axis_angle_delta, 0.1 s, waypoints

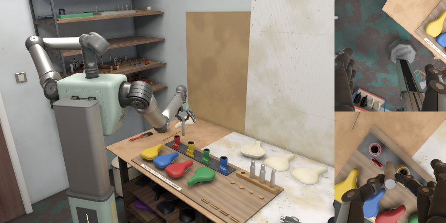R 699 -279 249, 18 2 -98, 22 -98 2, 14, tips 0 -17 144, 23 79 145, 0 14 146, -23 79 145. L 451 263 537, 0 0 -100, 0 -100 0, 126, tips 0 76 145, 23 -74 147, 0 -74 147, -23 -74 147. Base. Camera -1139 -769 1059, 88 29 -36, 29 -95 -5

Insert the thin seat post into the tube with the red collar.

right position: 3.3 5.4 -0.9; rotation: 0.22 0.46 -0.86 0.7; gripper: 0.0; thumb: 0.0 2.5 -1.3; index: 0.0 0.0 0.0; middle: 0.0 -3.8 -2.4; ring: 0.0 0.0 0.0
left position: 0.0 0.0 0.0
base: 0.0 0.0 0.0
